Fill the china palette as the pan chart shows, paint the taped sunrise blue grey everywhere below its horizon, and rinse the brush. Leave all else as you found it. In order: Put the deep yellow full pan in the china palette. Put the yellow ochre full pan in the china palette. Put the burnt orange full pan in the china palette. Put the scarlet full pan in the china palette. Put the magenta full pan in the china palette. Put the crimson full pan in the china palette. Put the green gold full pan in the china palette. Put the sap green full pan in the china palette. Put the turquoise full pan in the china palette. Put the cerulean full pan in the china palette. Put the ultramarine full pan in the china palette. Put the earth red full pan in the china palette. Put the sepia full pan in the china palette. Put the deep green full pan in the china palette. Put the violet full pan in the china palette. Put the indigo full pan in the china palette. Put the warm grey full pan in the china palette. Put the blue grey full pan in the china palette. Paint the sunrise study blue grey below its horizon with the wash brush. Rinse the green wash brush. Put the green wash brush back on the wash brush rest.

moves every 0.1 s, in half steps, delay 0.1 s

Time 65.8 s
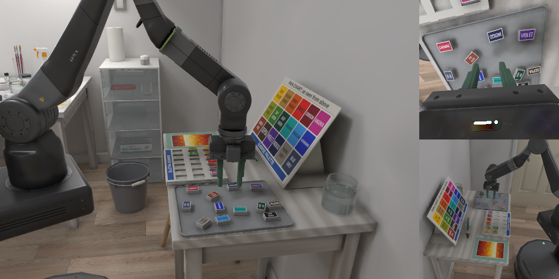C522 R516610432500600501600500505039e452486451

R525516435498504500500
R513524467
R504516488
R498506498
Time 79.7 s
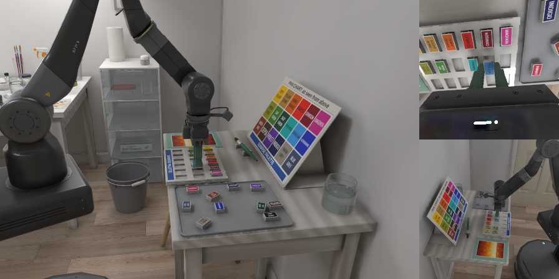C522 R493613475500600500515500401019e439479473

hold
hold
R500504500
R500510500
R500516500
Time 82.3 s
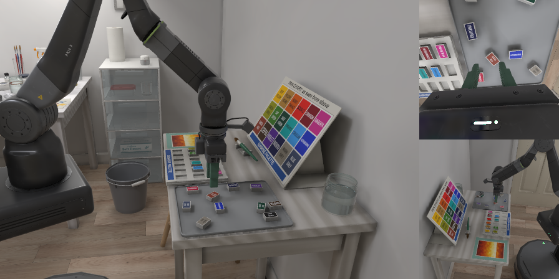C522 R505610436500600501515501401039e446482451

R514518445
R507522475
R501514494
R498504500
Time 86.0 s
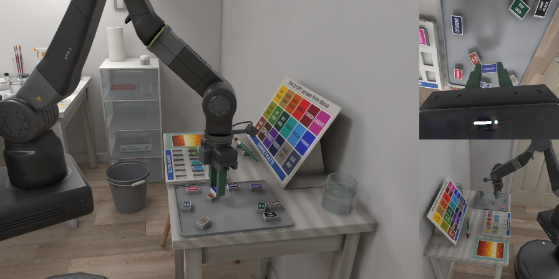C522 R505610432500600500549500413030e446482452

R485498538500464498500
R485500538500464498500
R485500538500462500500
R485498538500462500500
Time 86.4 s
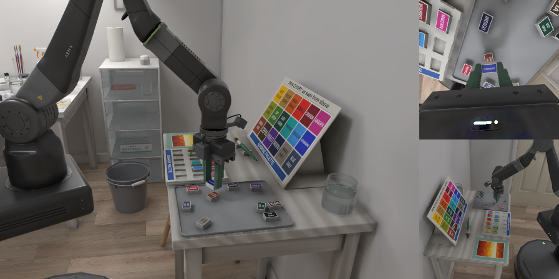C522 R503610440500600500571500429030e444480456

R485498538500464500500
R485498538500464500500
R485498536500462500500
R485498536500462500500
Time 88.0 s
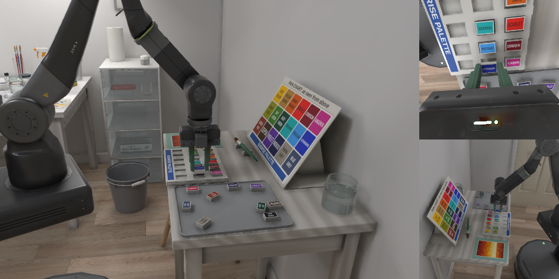C522 R494613466500600500599500515030e440479469

hold
R498504500
R498510502
R498516502
R498518500500502500500
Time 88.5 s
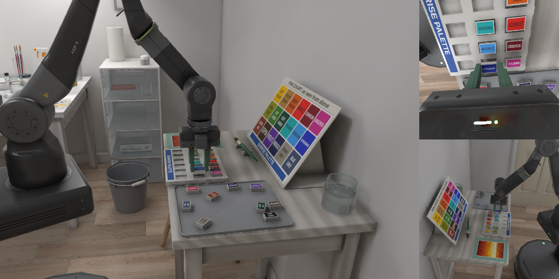C522 R494615466500600500599500515030e442480469

R498514500
R498510500500500500510
R498504500500500500506
hold
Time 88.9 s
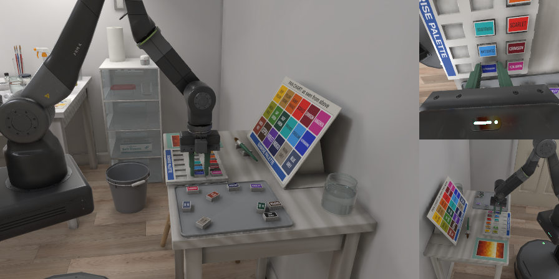C522 R494618466500600500599500515031e444481470

R498500500
R498498500
R498486500500502500500
R498474498500508500492
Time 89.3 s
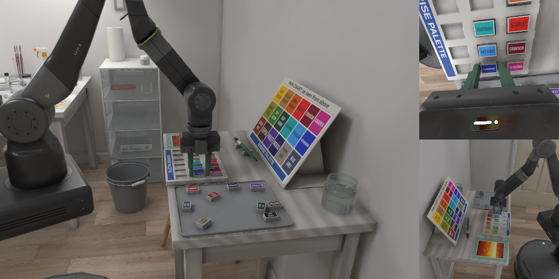C522 R494618466500600500599500514036e443481470

R501464490500520498500
R505462480500532498500
R508470469500538500500
R514482459500538500500
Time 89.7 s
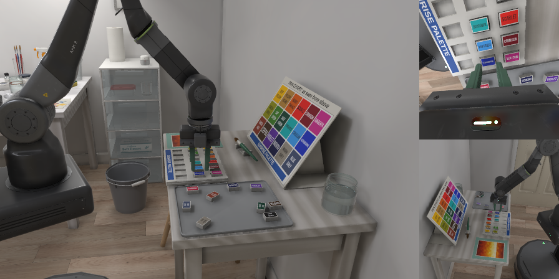C522 R495611463501600500600499497028e439478466

R514492454500538500500
R516498454500540500500
R516500454500540500500
R515498452500540500500
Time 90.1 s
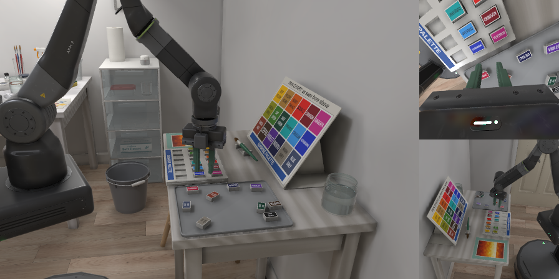C522 R499610453500600500595500468028e441479461

R515498452500538500500
R514502454500538500500
R514510457498538500500
R513514463498536500500
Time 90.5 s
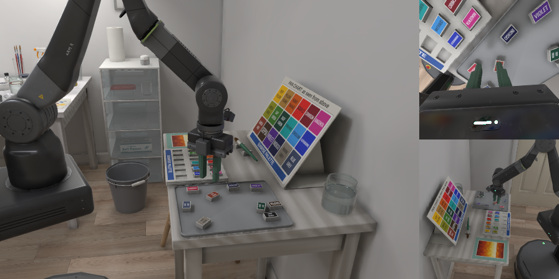C522 R502610443500600501582500442028e445481456

R507516477500528500500
R501516490500518500500
R498510498500510500500
hold
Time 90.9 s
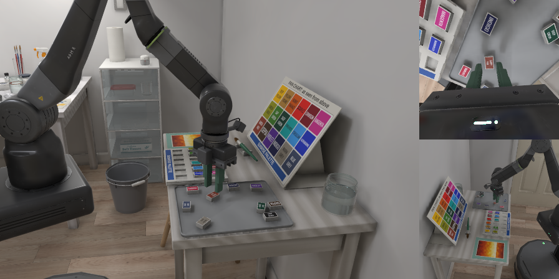C522 R504614439500600500570500429028e448483454

hold
hold
R498502502
R498508502
R498516502
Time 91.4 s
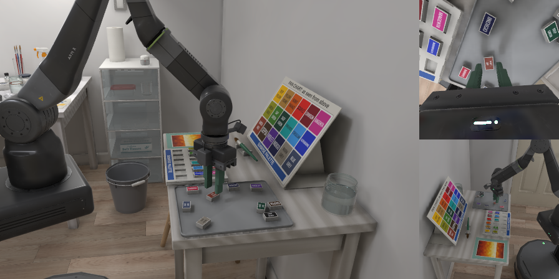C522 R504614439500600500569500428028e448483455

R498522502
R498520500
R498512500
hold
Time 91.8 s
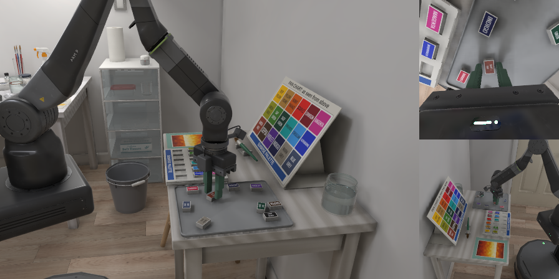C522 R504619439500600500569500428028e451486455

hold
R498498502500498498487
hold
hold
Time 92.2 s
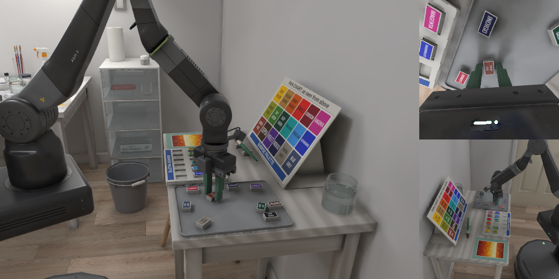C522 R504619439500600500570500429028e451485455

hold
hold
hold
R498496500
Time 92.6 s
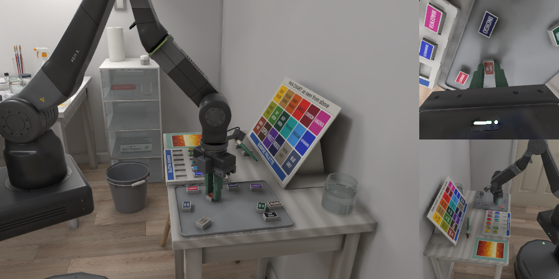C522 R504619439501600500570500429019e451485455

R498484500498502500496
R495470503
R486456526500508500500
R475452551500516500500
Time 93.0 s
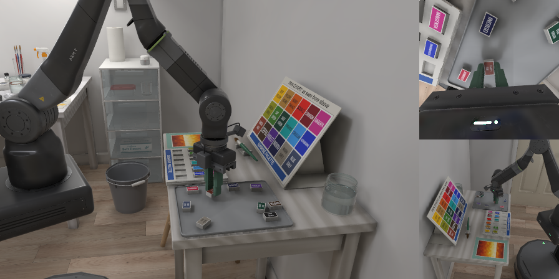C522 R503614441501600500568499427019e447482456

R466468574500522500500
R460488589502524500500
R457500595502524500500
R456500597500522500500
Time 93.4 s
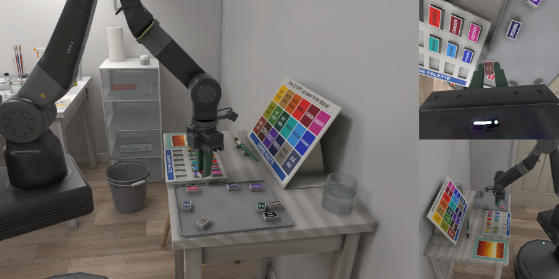C522 R495610459501600500554499416019e439477465

R456500597500522500500
R456498597502524500500
R456498597502524500500
R456498597502522500500
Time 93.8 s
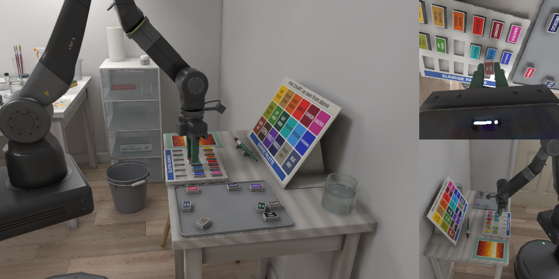C522 R487610479501600499539499408019e433476475

R457500595502522500500
R457500595502524500500
R459502591502524500500
R462504584500520500500
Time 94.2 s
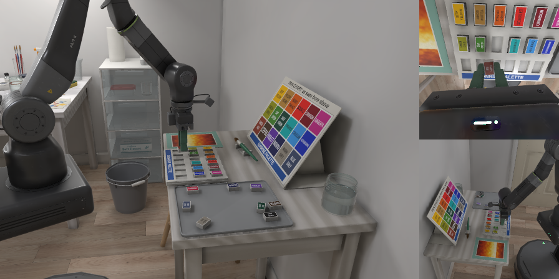C522 R478610500501600500523500403019e427475485

R474514559500516500500
R485520532502510500500
R494514511
hold
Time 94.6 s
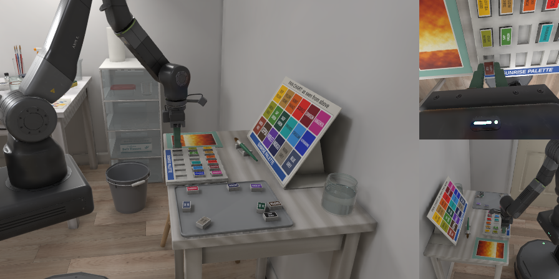C522 R474614509501600500515500401019e426477490

hold
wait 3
R501500496
hold
hold
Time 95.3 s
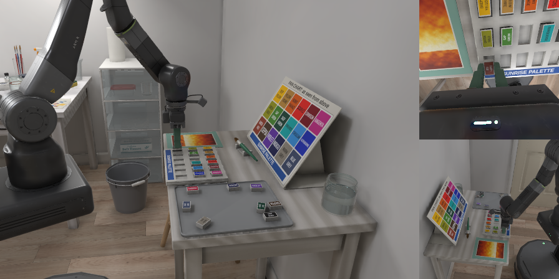C522 R474614508501600500515500401019e427477490

hold
R498504498
R500510498
R500514498
R500516498
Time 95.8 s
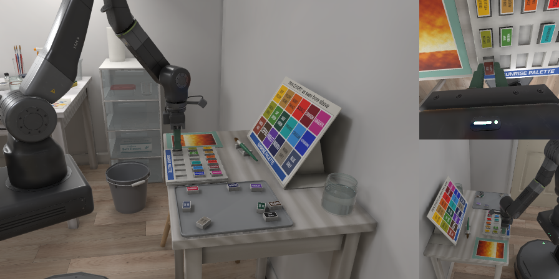C522 R474615508500600500516500401019e428478491

R498514498
R498510500500500500510
R498506500500500500506
hold
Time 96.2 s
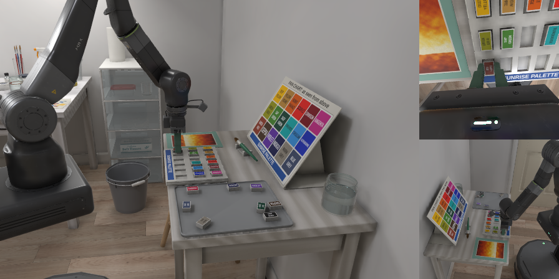C522 R474618508500600500515500401019e429480492

hold
hold
hold
R500494498
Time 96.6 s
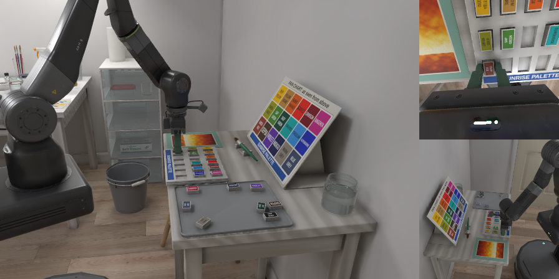C522 R474618508500600500515500401025e430480493

R500482498
R503468492500500500503
R522458473500498500500
R544458447
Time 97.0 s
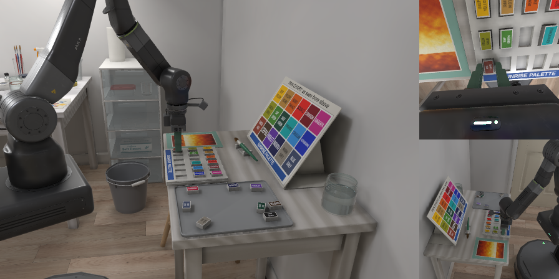C522 R475614507500600500516500401025e427477488

R560472429500498500500
R567488420
R572498417500498500500
R572500415
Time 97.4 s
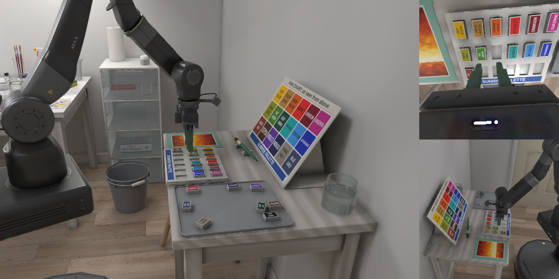C522 R489609492500600500517500401028e434478479

R570500415498498500500
R570498417498496500500
R570498417
R572498417
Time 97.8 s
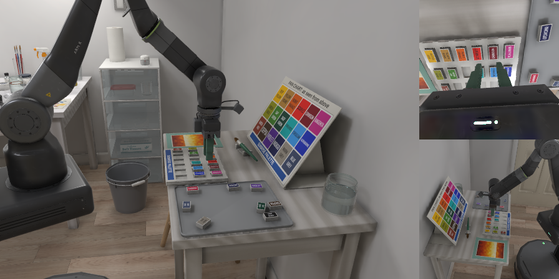C522 R504609474500600500519500402028e444482471

R572500417498498498500
R570498417
R570498419500498500500
R570498419500498500500
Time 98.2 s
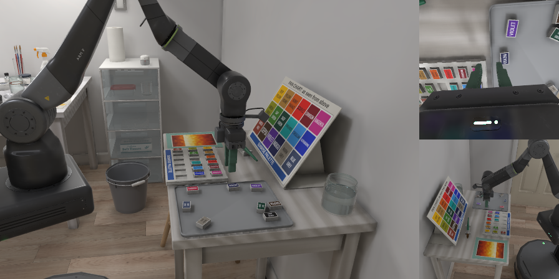C522 R520609456500600500520500402028e454488462

R570500419
R570498419498498498500
R567502420
R563506426500498498500
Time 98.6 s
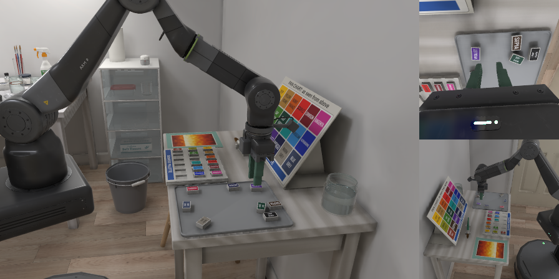C522 R535609438500600500522500402028e463497453

R543518449
R522524475500498500500
R505516495498498500500
R498504500
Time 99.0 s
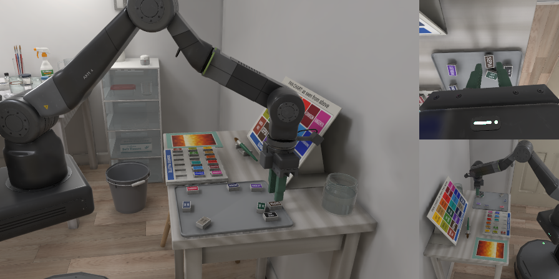C522 R543614429499600500523501403028e469504449

hold
hold
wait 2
R498496502
R497496504
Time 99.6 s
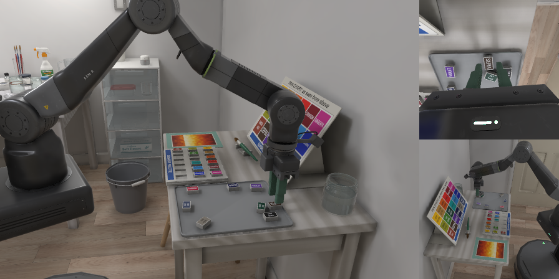C522 R543614429500600500523500403028e468503449

hold
hold
hold
R498502500
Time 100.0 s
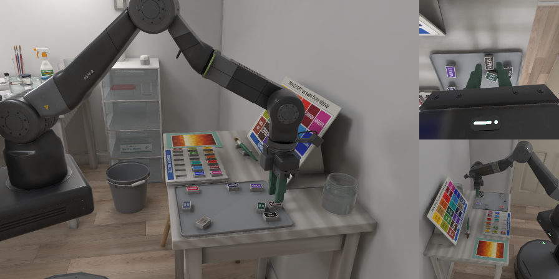C522 R543614429500600500523500403028e468503450

R498508500
R496518499
R496522499
R496518501
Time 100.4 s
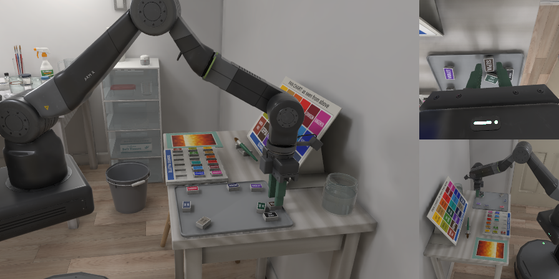C522 R543617429500600500523500403028e470505449

R498512502
R498506502
hold
hold
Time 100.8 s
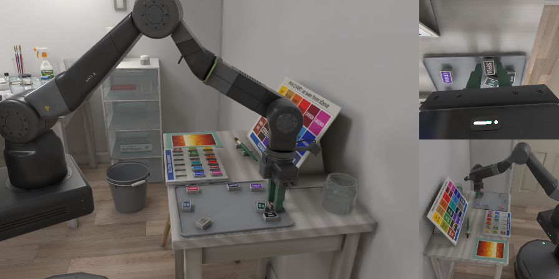C522 R543619429500600500523500403028e470506450

R498498500500500500487
hold
hold
hold
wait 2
